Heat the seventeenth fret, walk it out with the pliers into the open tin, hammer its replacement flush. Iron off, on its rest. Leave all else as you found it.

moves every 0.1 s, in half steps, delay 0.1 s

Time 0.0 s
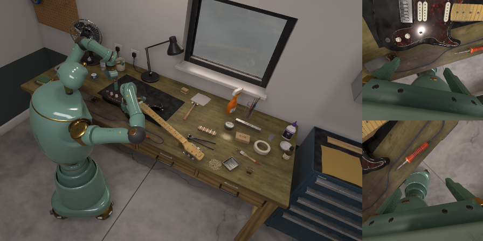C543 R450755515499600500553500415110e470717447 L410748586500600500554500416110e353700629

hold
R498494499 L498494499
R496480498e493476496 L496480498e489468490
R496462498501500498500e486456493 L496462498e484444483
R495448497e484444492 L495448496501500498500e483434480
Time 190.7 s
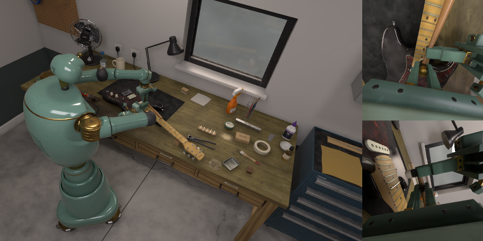C543 R472773577563500578500400500012e480731493 L465775584500600500429500430018e393729587

R498498499
hold
hold
R512500484
R537500456
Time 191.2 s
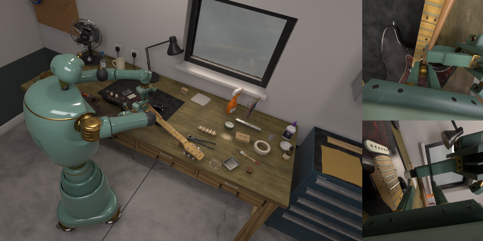C543 R472773577563500578500400500042e480731493 L465775583500600500429500430018e393729587

R554500435e540508419
R559498429e541510402
R559498429e535510397
R558498432502500501500e528506398
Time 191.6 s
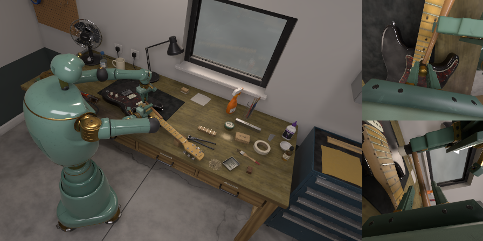C543 R482773566563500578500400500042e487732478 L465775583500600500429500430018e393729587

R544500446e518502422
R520498472
hold
hold
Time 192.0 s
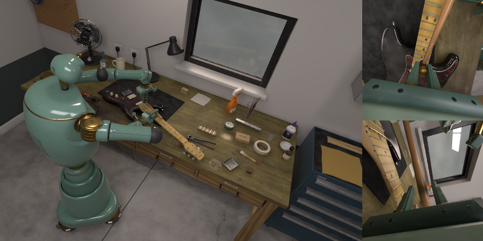C543 R492773555563500578500400500042e491732463 L465775583500600500429500430018e393729587

R499500502500500500460
R500500500500500500460
R498498499500500500479
R498498499
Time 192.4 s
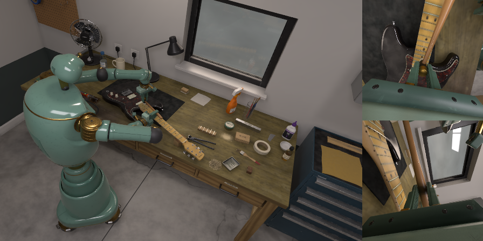C543 R492773555563500578500400500021e491732463 L465775583500600500429500430018e393729587

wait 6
L500498500500500500524
hold
hold
L498498499
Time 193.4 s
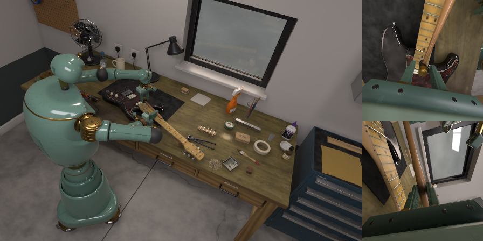C543 R491773555563500578500400500021e491732463 L465775584500600500429500430042e393729587

hold
hold
L498480499
L496446500
L486430502497498496512
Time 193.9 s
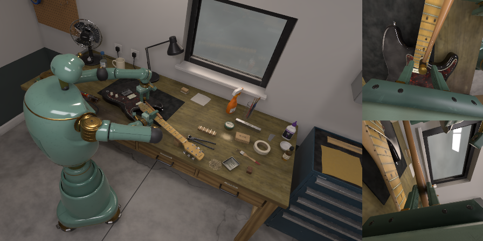C543 R491773555563500578500400500021e491732463 L465772584500600500429500430042e393728587

L470440507494492490500
L451458514489488486518
L436472517484486483500
R497496492500506500500 L429480518482484482518
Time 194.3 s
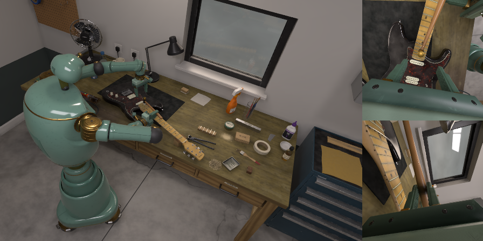C543 R491773555563500578500400500021e491732463 L457760586508600495433502425072e386724596

R492492476500516500500 L427482518482482482500
R488488465502524501500 L443486512485486486500
R487488463503528499500 L469494505
R492490471503522499500
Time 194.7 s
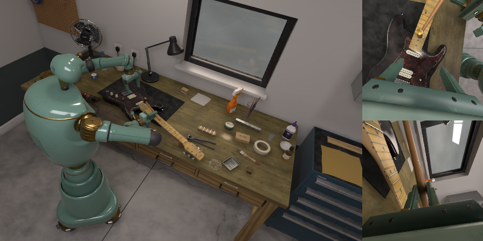C543 R490772550572501569500400501021e490736462 L444757589521597486442501419090e367728609

R496496485
L500500500
R498498499
hold
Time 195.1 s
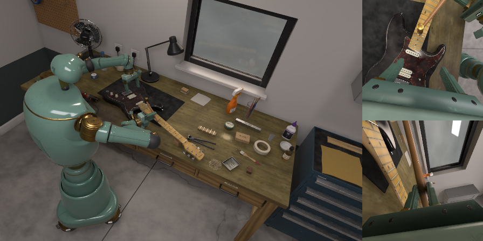C543 R489771547577500564500400500021e489741461 L444757589521597485442500419090e366729609

R498480504509500504500
R496448513522500511500e501490507
R492424521531500515500e502488510
R490416524533500514500e501490512
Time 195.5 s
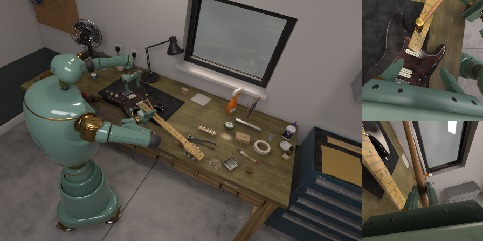C543 R488764549577498564505401491021e489740461 L444757589521597485442500419090e366728609

R499510506504500500500e496510509
R513678473452500476500e484542510
R511650472459500480500
R495420511525500512500e506484496
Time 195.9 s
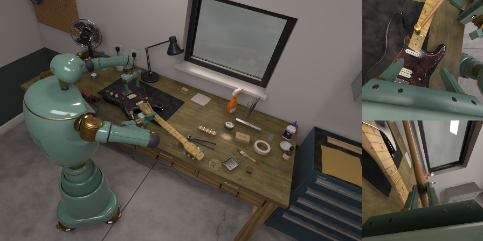C543 R489780548577500563498400502021e488743463 L444757589521597485442500419090e366728609

R483302530557498530500e518450491
R482368514538492518500
R500538487490490493500
R518708462442494469500e488540501
